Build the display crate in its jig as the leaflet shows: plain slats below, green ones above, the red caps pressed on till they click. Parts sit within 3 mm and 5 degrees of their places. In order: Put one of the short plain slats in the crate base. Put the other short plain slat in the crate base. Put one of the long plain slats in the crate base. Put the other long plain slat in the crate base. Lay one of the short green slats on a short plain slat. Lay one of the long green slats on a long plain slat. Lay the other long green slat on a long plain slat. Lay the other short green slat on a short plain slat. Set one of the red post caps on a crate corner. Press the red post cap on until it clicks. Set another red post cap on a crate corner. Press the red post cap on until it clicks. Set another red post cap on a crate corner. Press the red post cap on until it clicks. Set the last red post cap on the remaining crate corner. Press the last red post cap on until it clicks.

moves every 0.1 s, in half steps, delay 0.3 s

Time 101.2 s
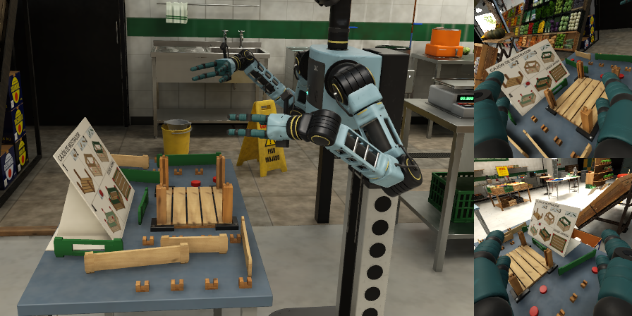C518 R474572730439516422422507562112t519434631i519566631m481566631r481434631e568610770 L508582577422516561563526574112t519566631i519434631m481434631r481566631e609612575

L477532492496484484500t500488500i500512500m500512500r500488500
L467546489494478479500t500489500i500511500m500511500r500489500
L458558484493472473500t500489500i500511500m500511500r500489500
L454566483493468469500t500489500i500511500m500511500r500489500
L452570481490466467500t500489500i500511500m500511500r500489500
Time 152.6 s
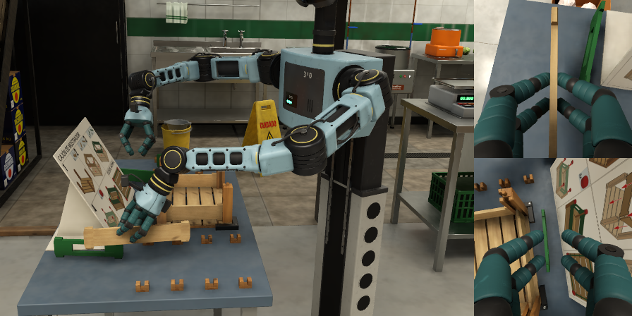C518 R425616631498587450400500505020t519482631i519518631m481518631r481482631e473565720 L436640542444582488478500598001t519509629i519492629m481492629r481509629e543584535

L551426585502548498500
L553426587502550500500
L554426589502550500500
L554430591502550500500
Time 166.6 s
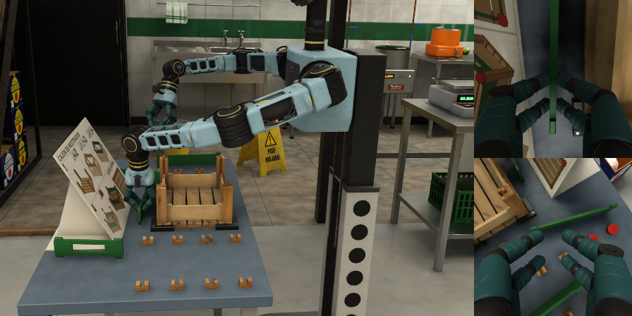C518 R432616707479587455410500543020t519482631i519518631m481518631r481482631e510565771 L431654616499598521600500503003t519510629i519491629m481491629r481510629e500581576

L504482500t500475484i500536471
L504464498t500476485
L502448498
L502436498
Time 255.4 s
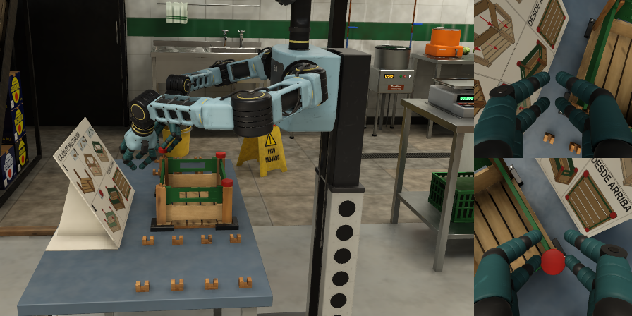C518 R439623667478585452409500541025t519480631i519521631m481522631r481478632e490576760 L430616605477583550590500543006t519511631i519489631m481489631r481511631e510565540

R502516500
Rm500484495r500517495
R502506502
Rr500517494
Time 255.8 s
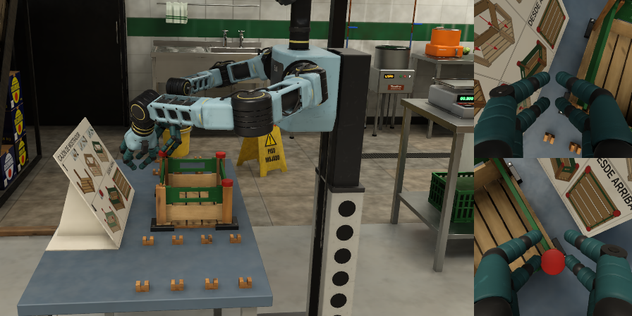C518 R439626667478585452409500541025t519480631i519521631m481522631r481478632e490577760 L430616605477583550590500543006t519511631i519489631m481489631r481511631e510565540

Rr500518494
Rm500483494
hold
hold
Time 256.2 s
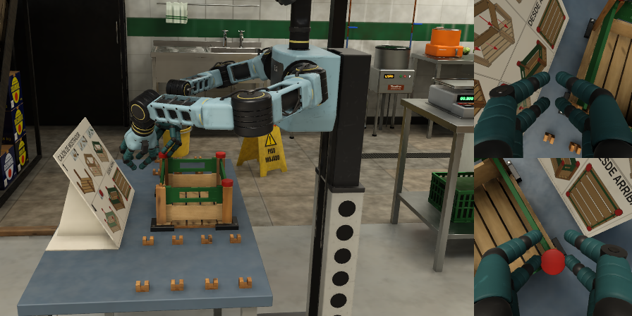C518 R439627667478585452409500541025t519480631i519521631m481522631r481478632e490577760 L430616605477583550590500543006t519511631i519489631m481489631r481511631e510565540

Rm500482494r500519494
Rr500519493
R502500502
Rr500520493
Rm500481494
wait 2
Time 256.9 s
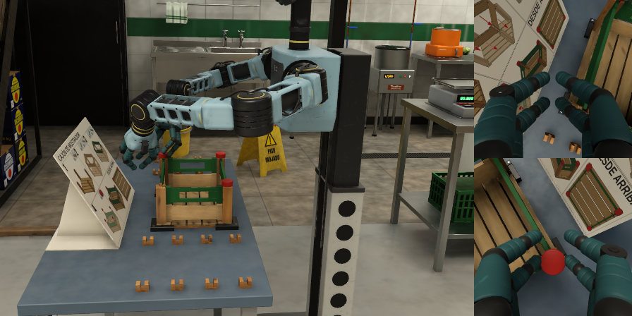C518 R439627667478585452409500541025t519480631i519521631m481522631r481478631e490577760 L430616605477583550590500543006t519511631i519489631m481489631r481511631e510565540

Rt500489500i500510500m500492496r500510495
Rm500494496r500508495
Rm500495496r500506496
Rm500496497r500505497
Rm500498498r500504498
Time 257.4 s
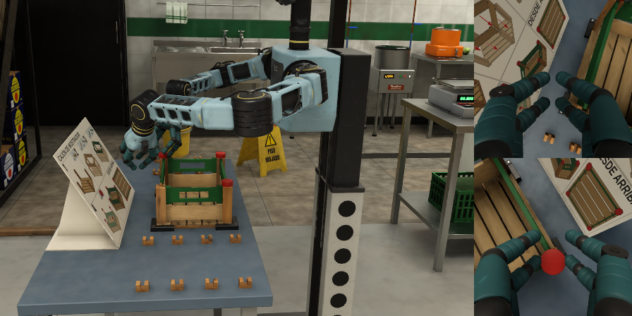C518 R439627667478585452409500541038t519472631i519527631m481523631r481477631e490577760 L430616605477583550590500543006t519511631i519489631m481489631r481511631e510565540

Rm500499499r500502498
R502494502m500501500r500501499
R502488502m500502500r500499500
R502480502m500503501r500498501
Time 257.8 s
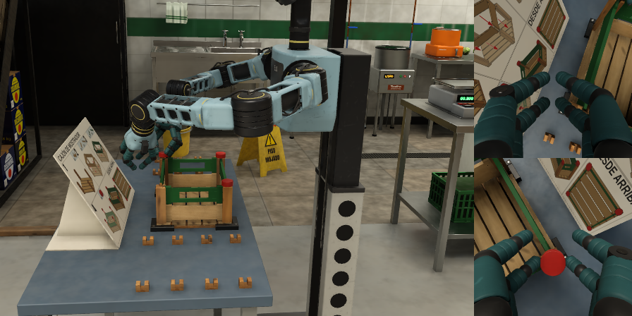C518 R439627667478585452409500541046t519469631i519531631m481523629r481477629e490577760 L430616605477583550590500543006t519511631i519489631m481489631r481511631e510565540

R502474500m500504501r500497501
R502476500m500505502r500495502
Rm500505501r500494502
hold
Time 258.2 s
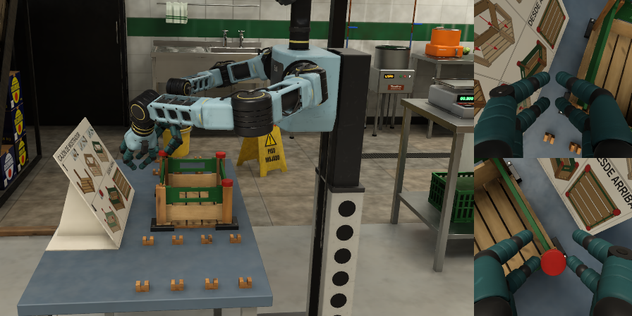C518 R439625667478585452409500541046t519469631i519531631m481526630r481475629e490576760 L430616605477583550590500543006t519511631i519489631m481489631r481511631e510565540

hold
Rt500512500i500488500m500489500r500512500
hold
Rt500512500i500488500m500489500r500512500
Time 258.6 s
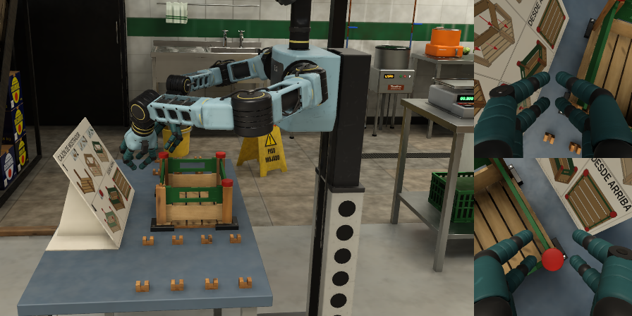C518 R439623667478585452409500541046t519469631i519531631m481530631r481470631e490576760 L430616605477583550590500543006t519511631i519489631m481489631r481511631e510565540

Rt500512500i500488500m500489500r500512500
Rt500506500i500495500m500490500r500505500
Rt500506500i500495500m500496500r500506500
Ri500496500m500496500
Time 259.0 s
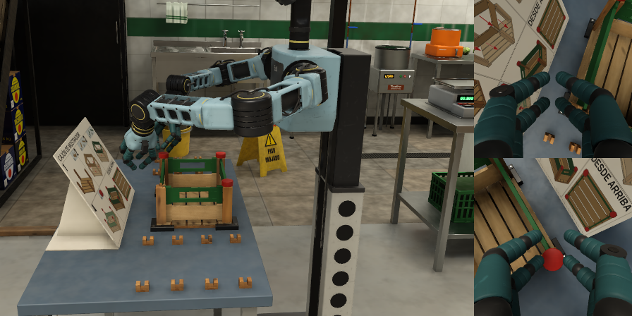C518 R439623667478585452409500541020t519482631i519518631m481519631r481482631e490576760 L430616605477583550590500543006t519511631i519489631m481489631r481511631e510565540

Rt500506498i500492497m500494498r500509497
Rt500501500i500497500m500498500r500502500
hold
R502502500m500501501
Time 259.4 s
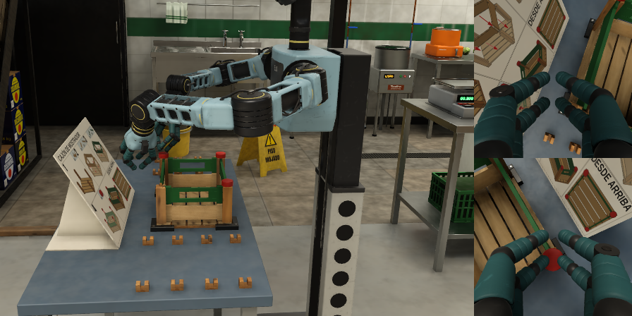C518 R439623667478585452409500541007t519489631i519512631m481512631r481489631e490576760 L430616605477583550590500543006t519511631i519489631m481489631r481511631e510565540

R504508500
R504514500
R504518500
R502520500r500499500
R502524500
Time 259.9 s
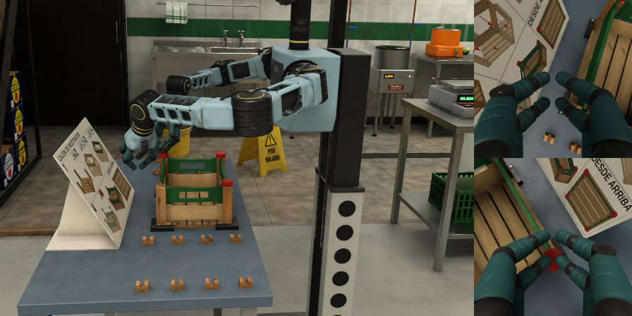C518 R439624667478585452409500541006t519489631i519511631m481511631r481490631e490576760 L430616605477583550590500543006t519511631i519489631m481489631r481511631e510565540

R502524500
hold
R500524502m500499501r500498501
Rr500498502
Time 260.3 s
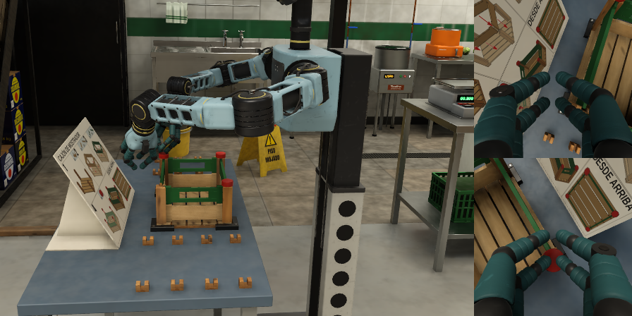C518 R440624667477585452409499541006t519489631i519511631m481512630r481490630e490576760 L431616605477583550590500543006t519511631i519489631m481489631r481511631e510565540

hold
Rm500499502r500498502
R500522502t500494500i500506500m500506502r500491502 L498498500500498500500
R493516509500502498500t500482500i500518500m500521502r500476502 L499494494
R480508518500506498500t500482500i500519500m500526501r500471501 L500486484500494500500
R458488539498514498500m500530501r500468501 L504472463500490500500
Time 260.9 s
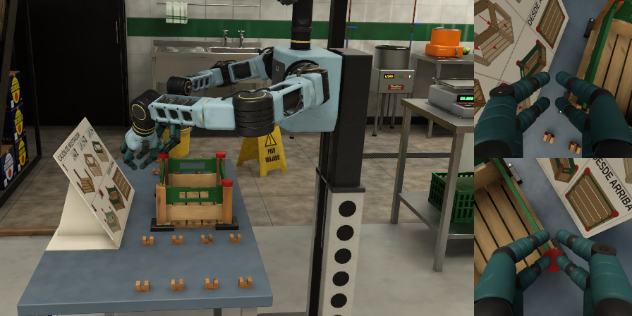C518 R440624667477585452409499541008t519488631i519512631m481511630r481489630e490576760 L431616605476583550590500543006t519511631i519489631m481489631r481511631e510565541

R440468557498522500500m500516500r500470501 L508456445498486500500
R425452570496528504500m500501500r500477500 L513442428498482500500
R416444577496530504500m500495500r500499500 L515436416500478500500
R408450580496532504500r500510501e499474506 L513436412500478500500
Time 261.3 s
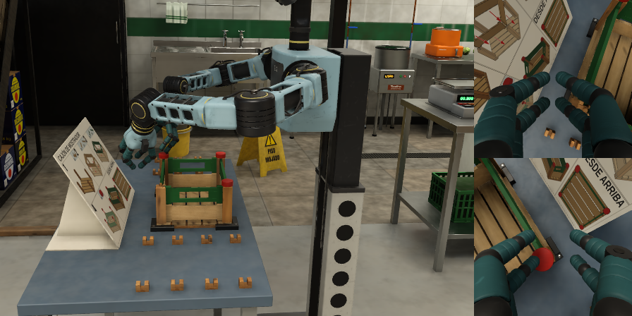C518 R433623672476585453412501547043t519470631i519530631m481536631r481463631e490576761 L430613600474583549588500547006t519511631i519489631m481489631r481511631e513564538

R402462581496532504500r500514501 L511444416500480500500
R398480583496534504500 L507456437500484500500
R400498585496534504500 L506468457
R406522580498534504500 L506482477500494498500
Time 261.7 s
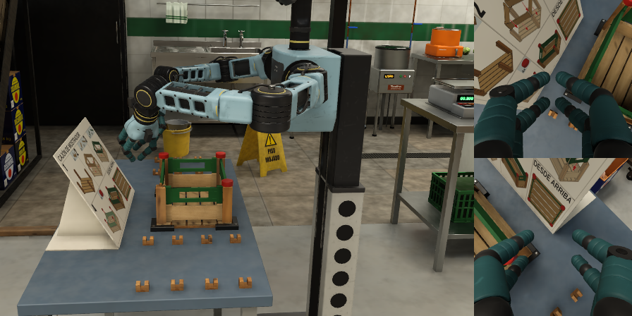C518 R418615684466583456421500561045t519470631i519531631m481532631r481464631e491572763 L433602586468583545582500557006t519511631i519489631m481489631r481511631e522560534

R413544575498534504500
R423570566498534504500
R430590560499534506500
R437604555499534506500
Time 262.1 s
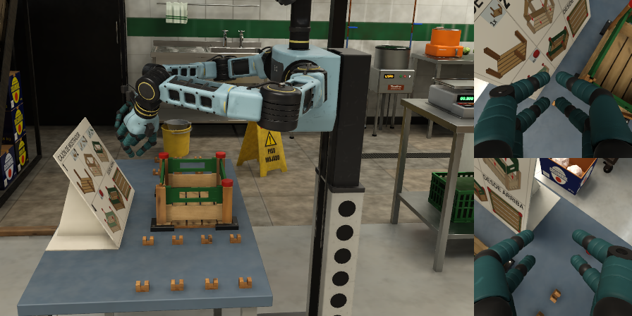C518 R402617697458582462434501575045t519470631i519531631m481531631r481469632e489572761 L433599580466583544579500561006t519511631i519489631m481489631r481511631e525559532

R441612552499534506500
R445612550499534506500 L502498500
R448608546499532506500
R460588536500526504500
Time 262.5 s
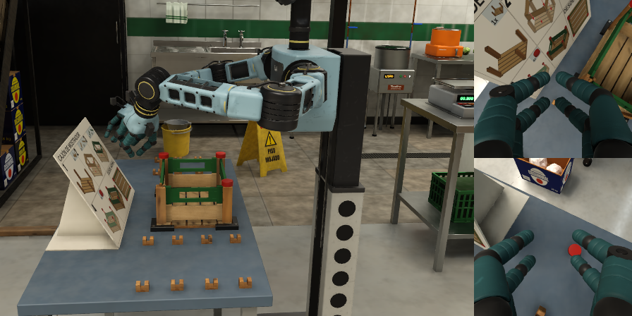C518 R390632706450581469448501586045t519470631i519531631m481531631r481469632e487578756 L433598580467584544579499561006t519511631i519489631m481489631r481511631e525559532

R472564525500518504500
R487538513
R497518506500506502500
hold
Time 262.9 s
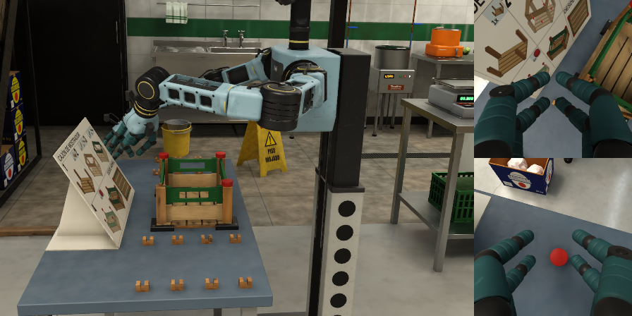C518 R382647713444580476462501592045t519470631i519531631m481531631r481469632e484584748 L433598580467584544579499561006t519511631i519489631m481489631r481511631e525559532

hold
hold
R502500500
hold
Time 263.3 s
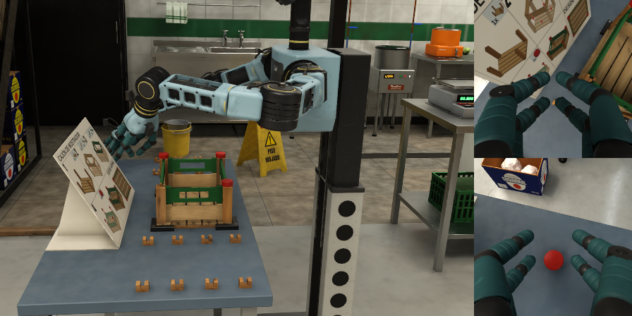C518 R381650714443579478464501593045t519470631i519531631m481531631r481469632e483584747 L433598580467584544579499561006t519511631i519489631m481489631r481511631e525559532

R502504500
R502514500502500502500
R502530500
R502544500
R502546500500500502500t500503499i500496499m500496499r500505499
R502540500t500511497i500484496m500483496r500517496
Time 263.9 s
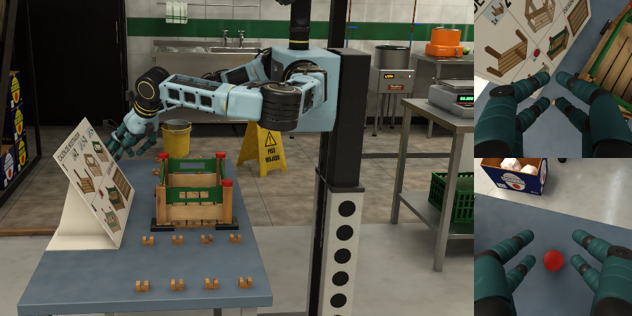C518 R381652713443579478464500593045t519470631i519531631m481531631r481469632e483585746 L433598580467584544579499561006t519511631i519489631m481489631r481511631e524559532

R502526500t500504499i500494499m500494499r500506499
R504514500t500512497i500482495m500482495r500518495
Rt500496501i500506502m500504501r500495501
Rm500505502
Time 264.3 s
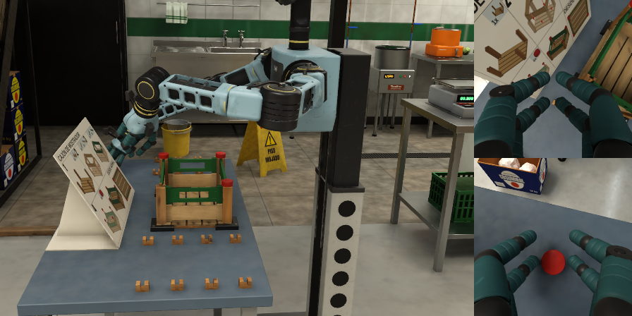C518 R381659713442579478464500593028t519477630i519522629m481523630r481477630e483588742 L433598580467584544579499561006t519511631i519489631m481489631r481511631e524559532

Rt500498502i500502502m500499501r500502501
Rt500512497i500482495m500481495r500518495
Rt500525491i500464483m500465484r500535484
Rt500530484i500458472m500455472r500544472
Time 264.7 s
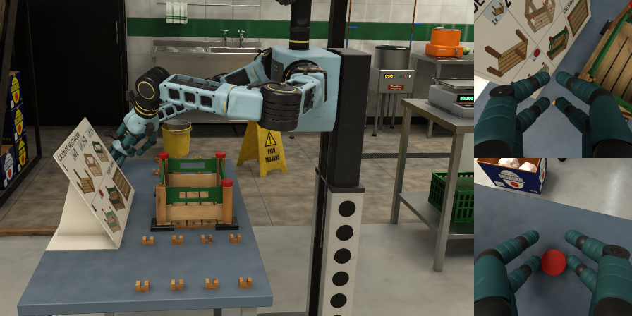C518 R381659713442579478464499593033t519475630i519524631m481526631r481476630e483589742 L433598580467584544579499561006t519511631i519489631m481489631r481511631e524559532

Rt500517491i500475484m500462478r500539478
Rt500487506i500520508m500499501r500501501
hold
Rt500487505m500498501
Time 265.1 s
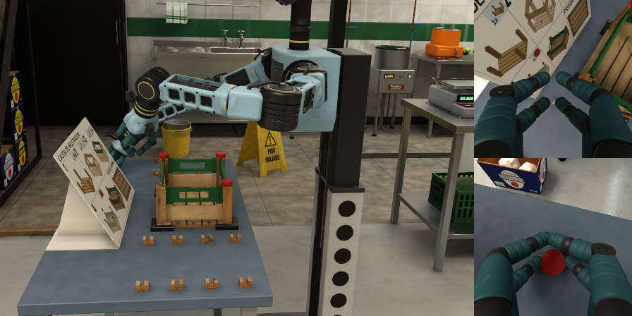C518 R381660713442579478464500593000t519492625i519501622m481521630r481479630e483589742 L433598580467584544579499561006t519511631i519489631m481489631r481511631e524559532

Rt500494502r500503501
Rm500495500
Rr500504500
Rm500494499r500504500
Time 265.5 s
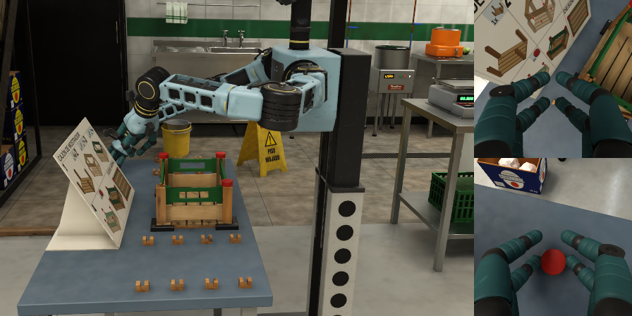C518 R381659713442579478464499593025t519479631i519520630m481523632r481477631e482589742 L433598580467584544579499561006t519511631i519489631m481489631r481511631e524559532

R502500500t500501500i500500501
R504480496500498500500m500493498r500505499
R509456487500494500500i500499500
R523432465500486502500m500492498r500506499
R538420442500478500500m500492498r500507498
R550416420500470500500m500492498
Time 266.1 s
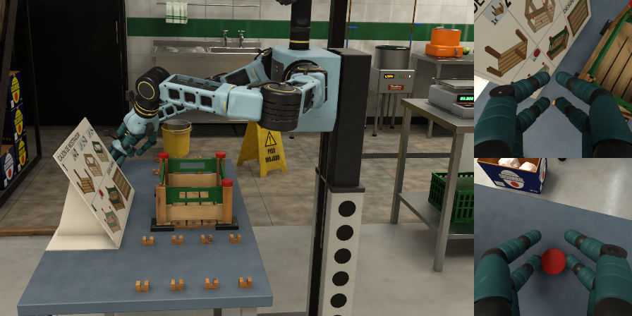C518 R381658713443579478464499593026t519479631i519521631m481523632r481477632e483587743 L433599580467584544579499561006t519511631i519489631m481489631r481511631e524559532

R555416410500466500500m500491498r500508498
R558420403500464500500r500508497
R560420401498462500500m500491497r500509497
R560422399498462498500m500491497
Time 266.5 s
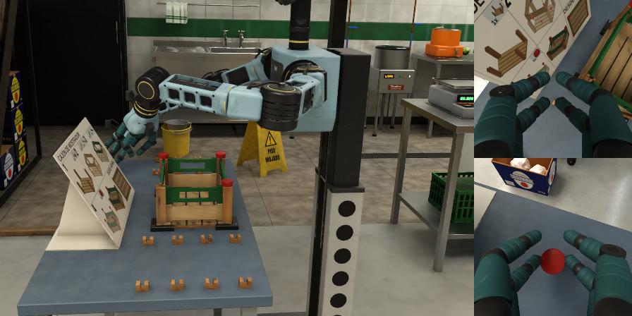C518 R387646703445579472453499588025t519479631i519520631m481523632r481477632e485583750 L433598580467584544579499561006t519511631i519489631m481489631r481511631e525559532

R562426399498460498500m500490497
R563434395500460498500m500490497r500510497
R565446393500460500500
R567460388500462500500m500489497r500511497
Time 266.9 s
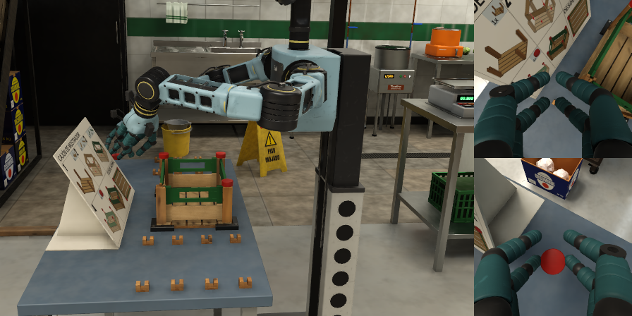C518 R396633687452579461436499577025t519479631i519520631m481522632r481477632e485580753 L433598580467584544579499561006t519511631i519489631m481489631r481511631e524559532

R568474384500462500500r500511496
R568484384500462498500m500489496
R570492382498462498500m500488496r500512496
R570496382498462498500e472504447
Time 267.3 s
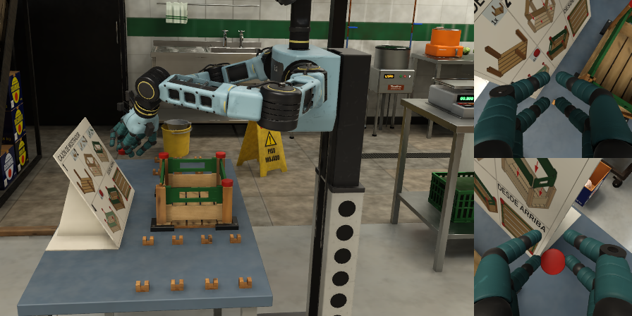C518 R406625670461579452421498561025t519479631i519520631m481522632r481477632e482579749 L433598580467584544579499561006t519511631i519489631m481489631r481511631e524559532

R572496380498462500500
R572494380500462500500m500487496r500513496
R572492382500462500500
R570490382500462500500r500514496
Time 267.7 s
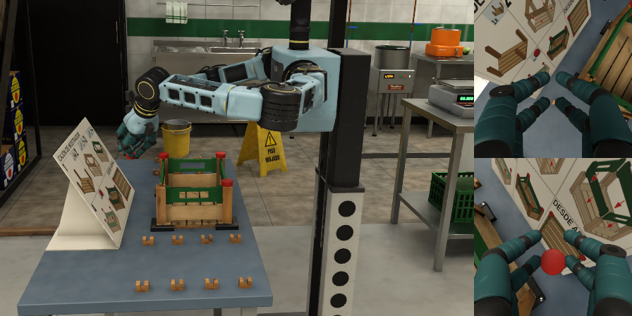C518 R418624650473579445410499544025t519479631i519520631m481522631r481477631e478579741 L433598580467584544579499561006t519511631i519489631m481489631r481511631e524559532

R570488382498462500500m500486496
R570486382498462500500
R570486382498462500500r500515496
R570484382500462500500
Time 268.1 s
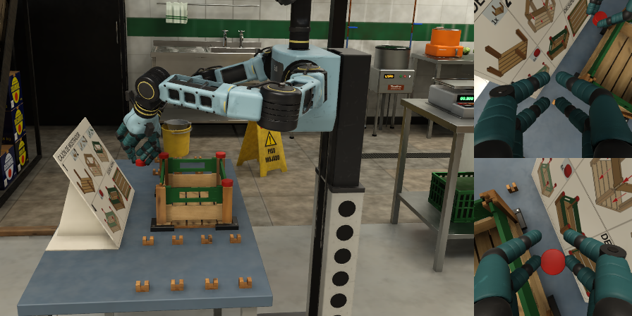C518 R429623631485579441403499523025t519479631i519520631m481522631r481477631e474580729 L433598580467584544579499561006t519511631i519489631m481489631r481511631e524559532

R568486386500464500500m500485495
R557496408500470500500r500516496
R543510433498478500500
R526512463m500484495r500516495
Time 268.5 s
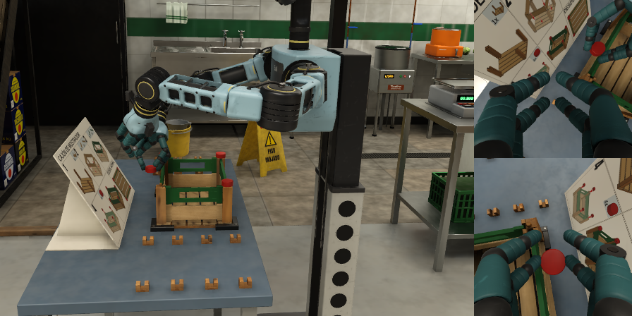C518 R441621611498579439400500502025t519479631i519520631m481522631r481478631e472579713 L433598580467584544579499561006t519511631i519489631m481489631r481511631e524559532

R514508484
Rr500517495
Rm500483494r500517494
hold
